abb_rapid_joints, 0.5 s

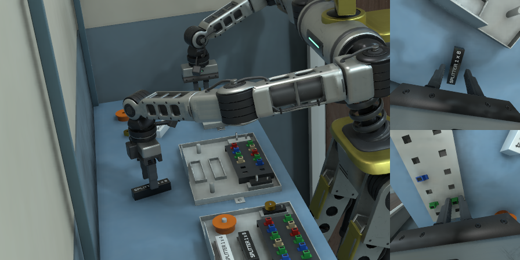R joints 83 89 -103 106 -96 71 -72, 338 -454 31, 0 0 -100, 100 0 0, 18. L joints 84 -1 -101 47 -87 78 -119, 550 3 44, 0 0 -100, -23 97 0, 46. Torso joints 439. Base. Camera 579 1427 897, -10 -88 -46, -98 16 -10
T_ROB_R: MoveAbsJ [83.0,89.2,-102.8,106.4,-95.9,71.0,-71.8], vmax, fine, tool0;
T_ROB_R: g_MoveTo 17.7;
T_ROB_L: MoveAbsJ [84.3,-0.6,-100.7,47.0,-86.8,78.2,-118.6], vmax, fine, tool0;
T_ROB_L: g_MoveTo 46.0;
Set_torso [438.9];
Set_base [0.0,0.0,0.0];

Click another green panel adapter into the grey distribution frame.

T_ROB_R: MoveAbsJ [82.9,89.2,-102.8,106.3,-96.0,70.8,-71.7], vmax, fine, tool0;
T_ROB_R: g_MoveTo 7.7;
T_ROB_L: MoveAbsJ [84.3,-0.7,-100.6,46.8,-86.8,78.3,-118.7], vmax, fine, tool0;
Set_base [-0.1,0.0,0.0];
